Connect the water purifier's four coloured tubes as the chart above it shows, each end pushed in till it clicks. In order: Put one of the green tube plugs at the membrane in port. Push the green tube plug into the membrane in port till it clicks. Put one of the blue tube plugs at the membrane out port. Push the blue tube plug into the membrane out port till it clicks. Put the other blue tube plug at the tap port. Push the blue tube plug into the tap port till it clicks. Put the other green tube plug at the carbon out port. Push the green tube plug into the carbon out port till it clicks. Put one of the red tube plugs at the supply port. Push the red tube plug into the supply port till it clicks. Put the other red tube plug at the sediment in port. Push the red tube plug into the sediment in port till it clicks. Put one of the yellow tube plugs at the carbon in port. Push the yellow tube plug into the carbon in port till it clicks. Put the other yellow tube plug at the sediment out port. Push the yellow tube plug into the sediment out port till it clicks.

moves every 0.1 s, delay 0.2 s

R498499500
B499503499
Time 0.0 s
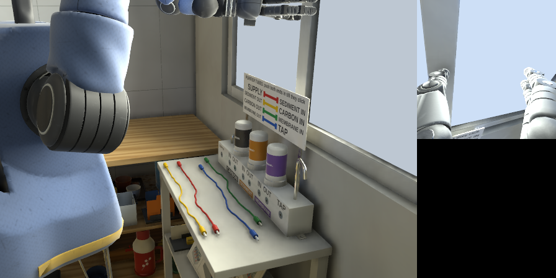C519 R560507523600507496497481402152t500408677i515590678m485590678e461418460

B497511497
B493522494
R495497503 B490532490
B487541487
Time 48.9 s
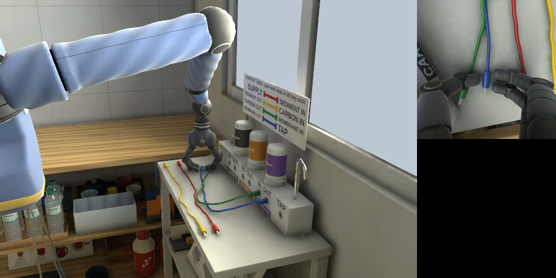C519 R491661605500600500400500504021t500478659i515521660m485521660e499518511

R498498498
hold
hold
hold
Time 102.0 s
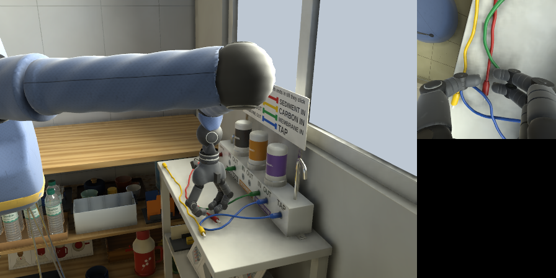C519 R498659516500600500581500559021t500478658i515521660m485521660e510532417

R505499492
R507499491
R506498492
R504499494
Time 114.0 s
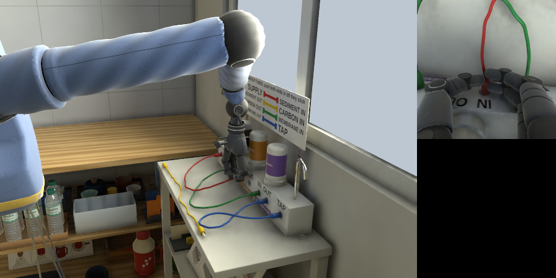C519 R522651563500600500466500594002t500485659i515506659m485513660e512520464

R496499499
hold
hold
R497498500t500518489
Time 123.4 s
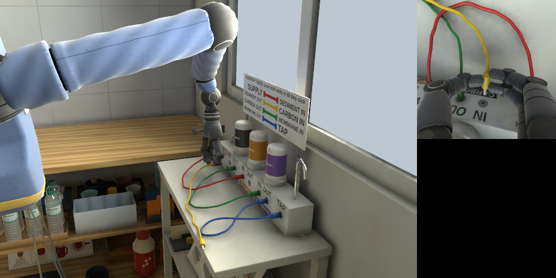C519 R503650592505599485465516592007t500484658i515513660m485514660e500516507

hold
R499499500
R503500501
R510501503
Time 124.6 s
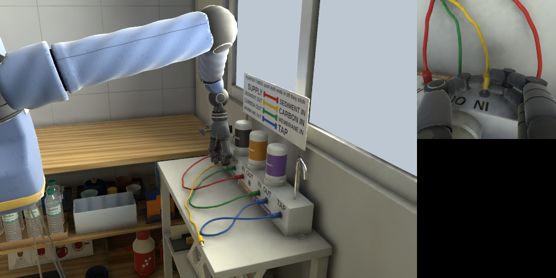C519 R510651594505599485465516592007t500484658i515513660m485514660e500517509

R502499502t500514493i500487492m500487493
R505499503t500515492i500486491m500486492
R505499502t500516491
R504499501i500485491
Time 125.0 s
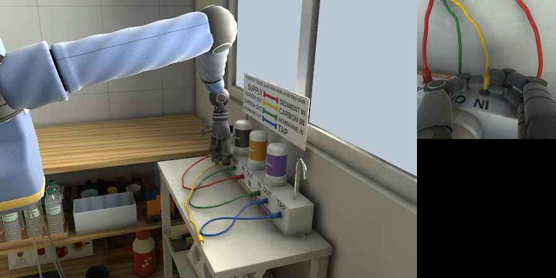C519 R511651595505599485465516592007t500484658i515513660m485513660e500518509

hold
hold
R501499501t500508496i500492496m500493497
R499499500t500500499i500499500m500499500
R496499499t500498500i500502500m500501500e499499502
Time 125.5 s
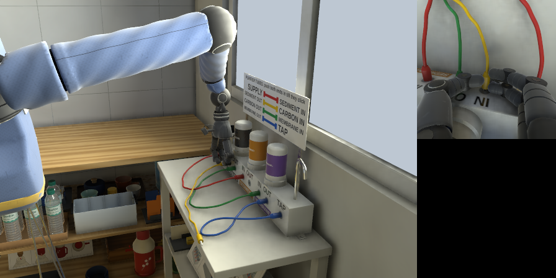C519 R512651595505599485465516592007t500484658i515513660m485513660e499518509

R494500498t500497500i500503500m500503500
R491500498t500496500i500505500m500503500
R491499498m500503500
Ri500503500
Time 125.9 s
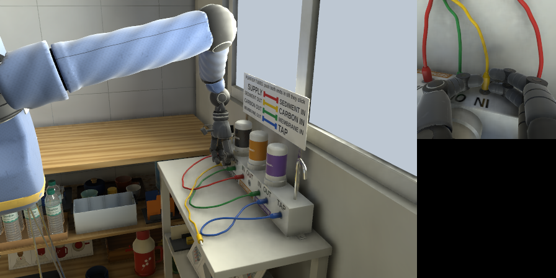C519 R511651594505599485465516592010t500482659i515514660m485515660e499517509

Ri500502500
hold
R498499500
Rt500505500i500495499m500495499
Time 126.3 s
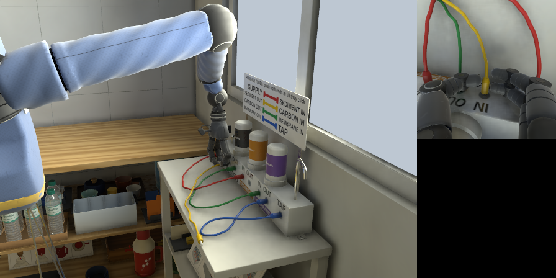C519 R509651594505599485465516593017t500479658i515519661m485518660e500517509

Rt500506500i500494499
Rm500495500
Rt500499500i500495500m500500501
Ri500495500m500501500
hold
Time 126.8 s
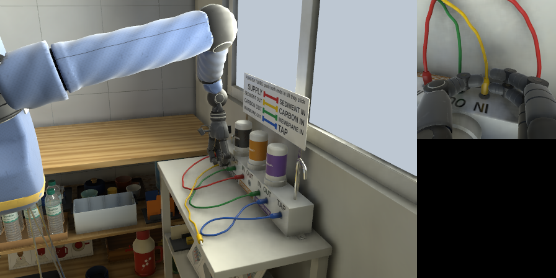C519 R509651594505599485465516593009t500483659i515514660m485515660e500517509

R500499500t500501500i500499500m500499499
Rt500507497i500497498m500494497
Rt500513493i500492495m500489495
Rt500514492i500490494m500487494
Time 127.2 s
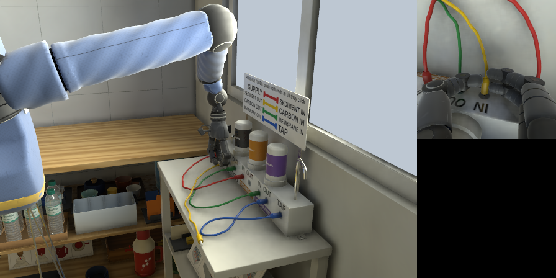C519 R509651594505599485465516592008t500482659i515509660m485516660e500517509

Rt500514492
Ri500491495m500487494
Rt500515491i500491495
Ri500490495m500486494
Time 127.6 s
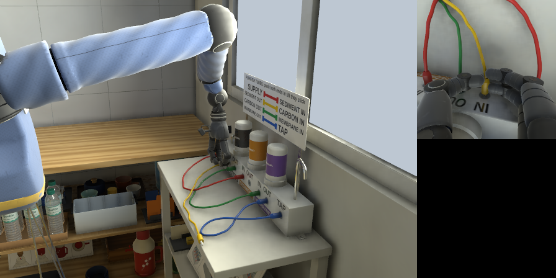C519 R509651594505599485465516593003t500484659i515507658m485514659e500517509

Rt500516490
R502499501i500490494m500485493
R504499502t500517489i500489494
R506499503m500484493
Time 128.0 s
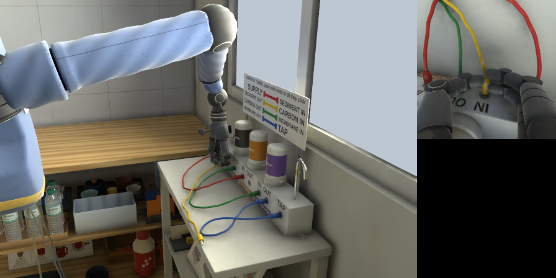C519 R510651594505599485465516593003t500485659i515506659m485513660e500517509

R508499503
R508499503
R509500503
R506500502
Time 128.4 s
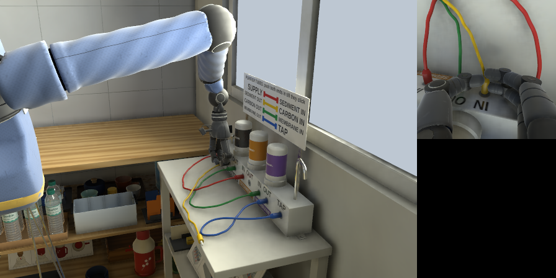C519 R511651594505599485465516592002t500485659i515505659m485513660e499517509

hold
R503500501
R500500500
R498500499
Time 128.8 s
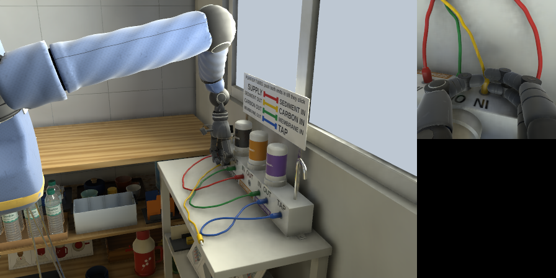C519 R511651595505599485465516593002t500485659i515505659m485513660e499518510

R496499499
hold
R497500499
Rt500518488i500489493m500484492
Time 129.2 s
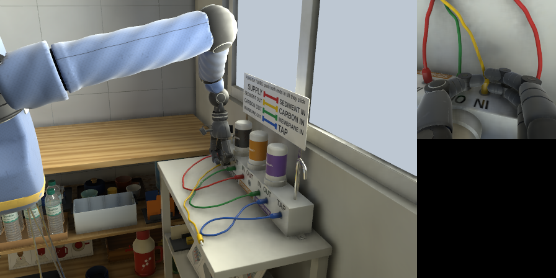C519 R511651594506599485466516593002t500485659i515505659m485513660e500517509

hold
Ri500490493
R498499500t500512492i500496496m500489495
R498497501t500502497i500507499m500500498
Rt500494499i500514500m500507499
R498496500t500493500i500514501m500508500
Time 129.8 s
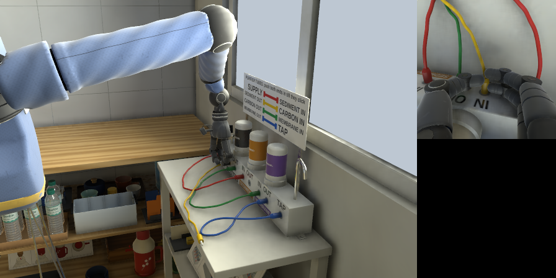C519 R511651594505599485465516593003t500485659i515506659m485513660e500517509

R495488498502504499500t500493500m500508500
R490478495505508498500t500497500i500504501m500503501
R486470483507512497500e511484462
R484467471509516496500t500501500e513479448
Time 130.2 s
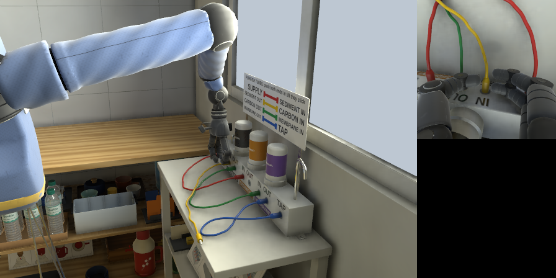C519 R509647594506599487469514594021t500478659i515520660m485521660e500516507

R484475458511519496500e514480436
R487485449511519496500e515489427
R490492444511519496500e514500424
R491495443511520496500e511505424
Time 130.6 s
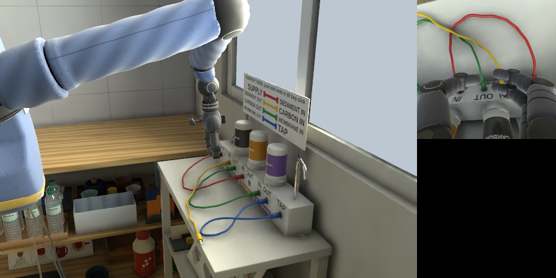C519 R503635577512599502497498600020t500478658i515521660m485521660e506506477

R491497443511520496500e507507427
R491497443511519496500e503509428
R490497443511519496500e499510430
R490498444509520497500e496509436
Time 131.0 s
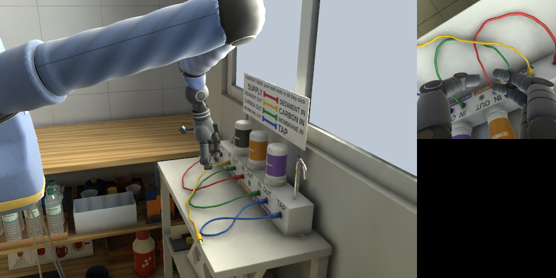C519 R500634555520597513523482596020t500478658i515521660m485521660e509507453

R491498445504520502500e493506446
R492499446500521507500e491504452
R494500446497521509500e490503455
R494501446497521510500e488506453
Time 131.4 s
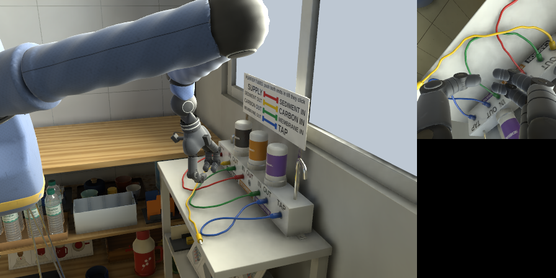C519 R497633530526595517550472582020t500478658i515521660m485521660e507510425

R493500445497521510500e486509450
R493501445497521510500e483509449
R494504446496521510500
R494509449496520509500
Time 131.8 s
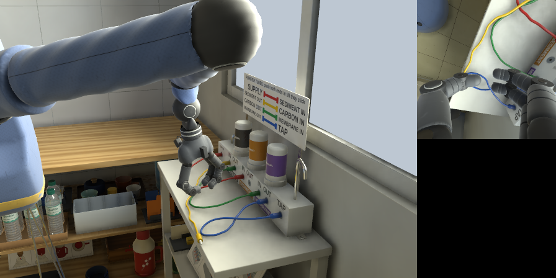C519 R494634506516598508577482562020t500478658i515521660m485521660e502512403

R495517460497518508500
R496525473498516507500
R498525488498512506500e500515494
R500519497498508504500e504509504
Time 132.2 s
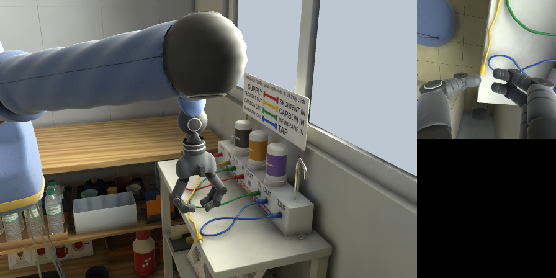C519 R491640486505600502593495537020t500478658i515521660m485521660e494519384

R499510500e502504501
R499502500500501500500e499503498
R499498500e498503496
hold
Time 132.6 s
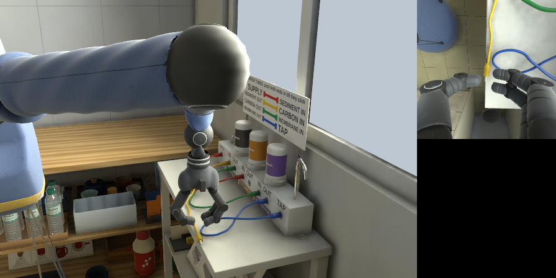C519 R491648483500600500596500527020t500478658i515521660m485521660e495523384

R499499499
R502501494
R504505489500499500500
R504513490
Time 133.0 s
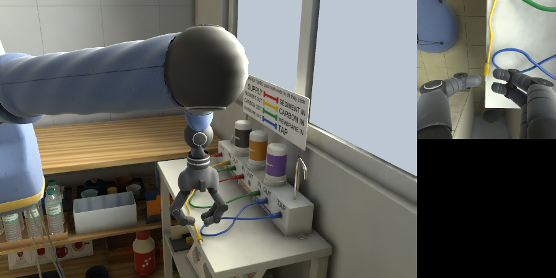C519 R491648483500600500596500527020t500478658i515521660m485521660e495523383

R502520493
R500521497
R499517500
R499512500
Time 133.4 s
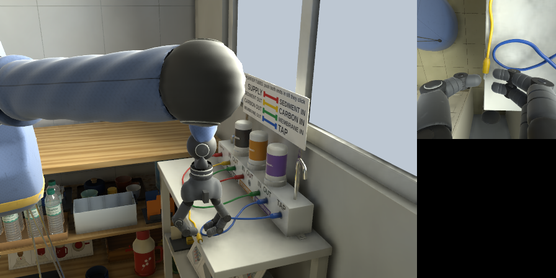C519 R493655479499600500596500528020t500478658i515521660m485521660e493527380

R499508501
R498504503e501511500
R497500506e502511502
R496499509e503507504
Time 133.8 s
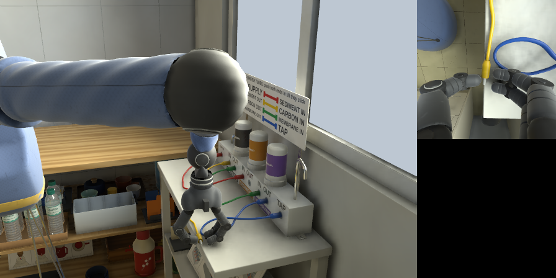C519 R493661479500600500596500528020t500478658i515521660m485521660e495531381

R496499510
R496498509
R497498507
R498500503
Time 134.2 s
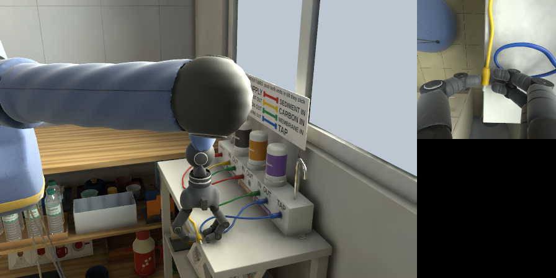C519 R492661483500600500596500528020t500478658i515521660m485521660e496533383

R499501501
R499501500
hold
hold
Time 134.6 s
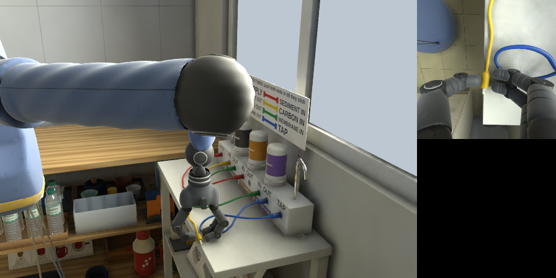C519 R492661484500600501596500528020t500478658i515520660m485521660e497533385

R498499500t500504500i500497501m500495500
R498498500t500505500i500496501
Ri500495500m500495500
Rt500503500i500495500m500495500
Rt500503500i500495500m500495500
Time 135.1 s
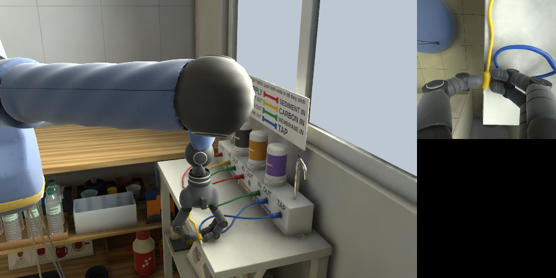C519 R491661484500600501596500528013t500482658i515518660m485517660e497533385

Rt500499500i500499500m500499500
Rt500504498i500496498m500495498
Rt500509495i500492496m500492496
Rt500513493i500489495m500489494
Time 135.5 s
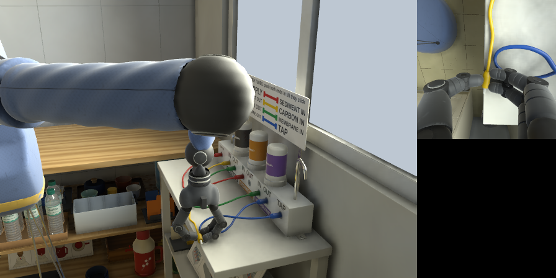C519 R491661484500600500596500528010t500482659i515515660m485515661e497533385

R499498501i500490495
R499493501500498500500
R499487500500496500500
R499479500500495500500
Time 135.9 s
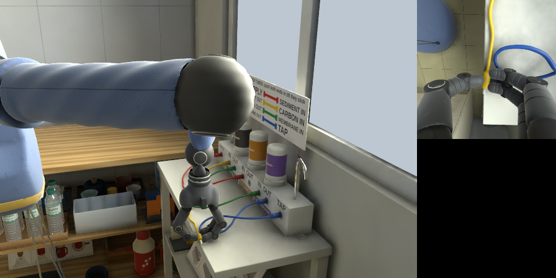C519 R491660484500600500596500529007t500484658i515514660m485513660e497533385

R499472501500493500500
R499466501499491500500e495483494
R500460502499490500500e495480496
R501453506500488500500e494479498
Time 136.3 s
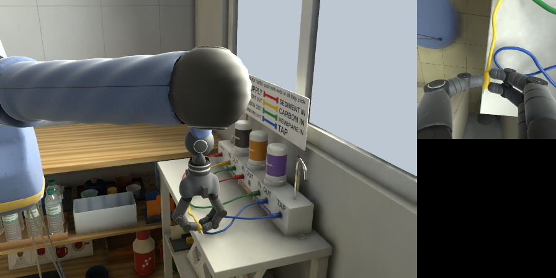C519 R491651484500600501593500538007t500484658i515514660m485513660e496530383

R503450512500486500500e496476503
R505453523499485500500e503473516
R507460534499485500500e509472530
R507472541500484498500e509464539
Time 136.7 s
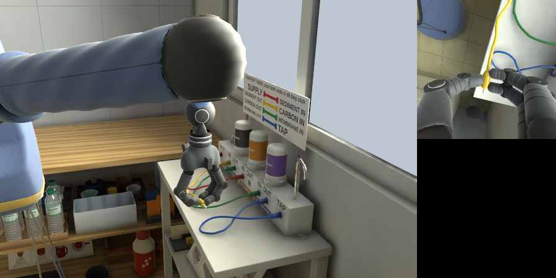C519 R493631488500600501584499555007t500484658i515514660m485513660e494520383

R504482542501482496500e508468540
R501489539501479494500e509482534
R499494536502477492500e508491528
R498498535503477492500e507495525
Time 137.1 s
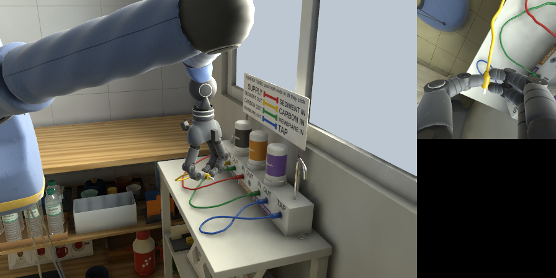C519 R496621505504600501567497575007t500484658i515514660m485513660e498505399

R498499534503477491500e507498523
R499501534503477491500e507501521
R500505535503477492500e510513518
R504513538503477497500
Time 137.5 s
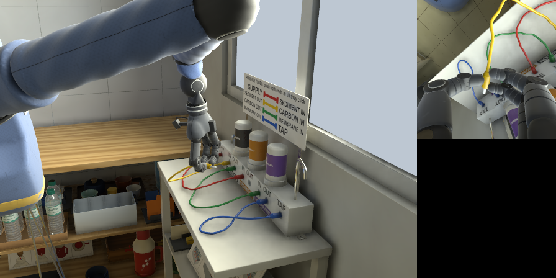C519 R496620520515599507535488593007t500484658i515514660m485513660e501501413

R509522539501477502500
R516531534500477505500
R521538527500477507500e511531512
R525539519501478507500e509530508
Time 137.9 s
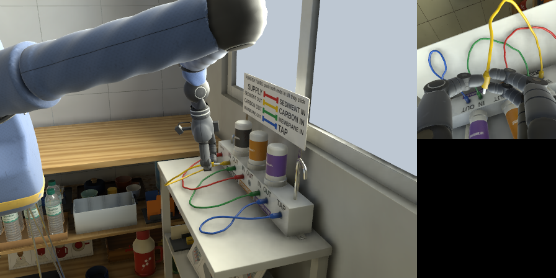C519 R500630539511598514496486599007t500484658i515514660m485513660e508509427

R528537513501479507500e507525510
R527530509500484505500
R524522508500490503500
R519512506501495501500
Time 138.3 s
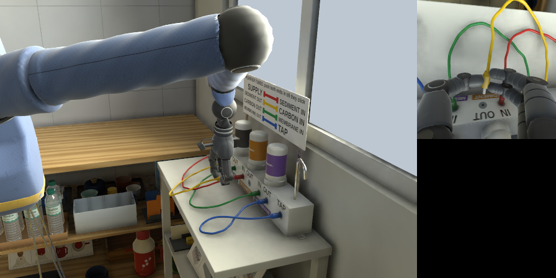C519 R510645545497599514470485594007t500484658i515514660m485513660e510517431

R514505504
R508500502
hold
R499498501
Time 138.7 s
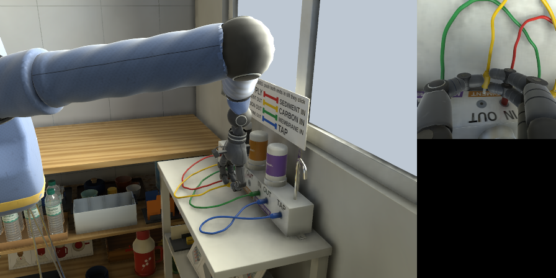C519 R518650547494599515464484592007t500484658i515514660m485513660e512522435

hold
hold
R499499500
R503500501
R510501502
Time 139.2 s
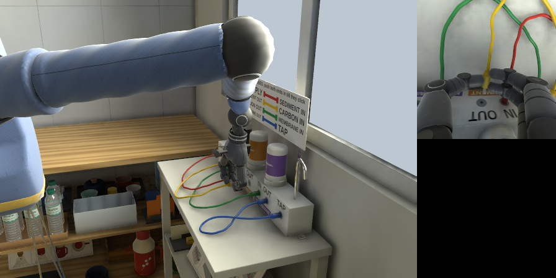C519 R518650548494599515464484592007t500484658i515514660m485513660e512522435

R513500502
R511499503
R509499503
R507499503e500498506
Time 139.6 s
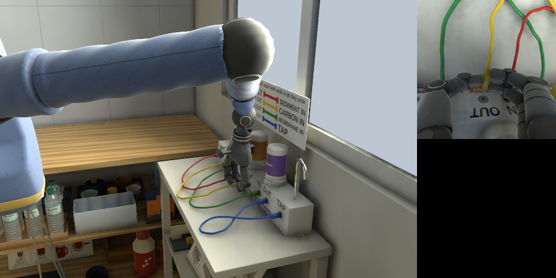C519 R522651548494599515464484592007t500484658i515514660m485513660e512523436

R505498502e500498505
Re501503502
hold
R499499500
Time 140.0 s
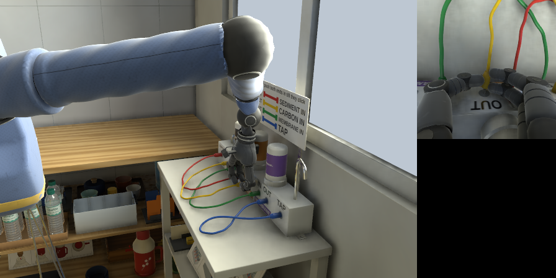C519 R526651549494599515464484592007t500484658i515514660m485513660e512522438

hold
R500499500t500515491i500487492m500487493
R503499501t500516490i500486492m500486493
R504498502
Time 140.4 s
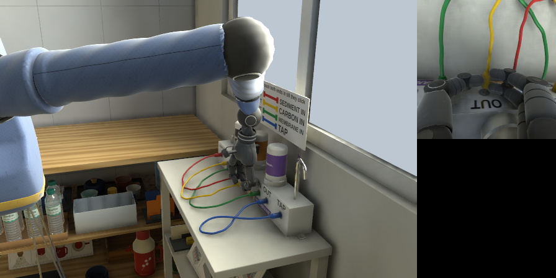C519 R526651549494599515464484592007t500484658i515514660m485513660e512522438

R504498502
hold
hold
hold
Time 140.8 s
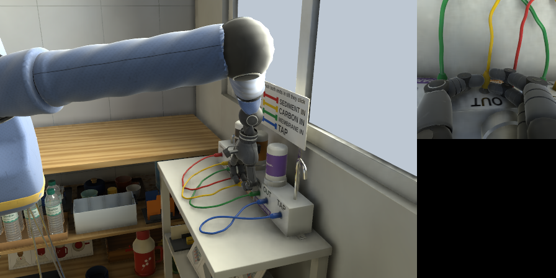C519 R527651550494599515464484592007t500484658i515514660m485513660e512523439

Rt500508495i500492496m500493496
R499499500t500501500i500499500m500499500
R496499499t500498500i500502500m500501500
R492499498t500497500i500503500m500502500
R490499497t500496500i500504500m500503500
